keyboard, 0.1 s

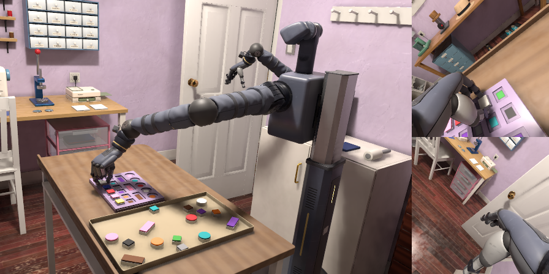R 186 303 1963, 0 100 0, -74 0 68, 96, tips 15 -12 123, 21 106 124, 4 106 125, -13 107 122, -28 104 102. L -335 584 1203, 0 100 0, 81 0 58, 12, tips 16 -28 124, 16 -64 125, 6 -45 63, -10 -43 56, -22 -42 51. Camera 616, 2 30 95, 100 -8 0

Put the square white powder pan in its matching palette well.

L> z2 thumb 0 2 0 index 0 -2 -1
